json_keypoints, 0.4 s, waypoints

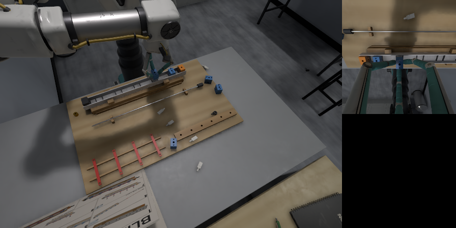R 366 13 97, -16 -1 -99, -49 -87 8, 21, tips 0 -15 199, 16 10 199, -13 8 199. Base. Camera 819 -149 607, -43 23 -87, 43 90 3
{"arm": {"points": [384.7, 13.3, 215.7, 375.9, 30.3, 95.5, 356.2, -5.0, 98.8], "thumb": [0.0, -15.3, 199.3], "index": [16.2, 9.7, 199.2], "middle": [-13.4, 8.3, 198.9]}, "base": [0.0, 0.0, 0.000]}

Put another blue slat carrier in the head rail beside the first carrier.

{"arm": {"points": [382.0, 14.8, 207.1, 371.5, 24.9, 87.3, 358.9, 2.8, 89.3], "thumb": [0.0, -4.1, 196.0], "index": [2.4, -0.7, 194.0], "middle": [-2.2, 1.5, 194.9]}, "base": [0.0, -0.1, 0.000]}
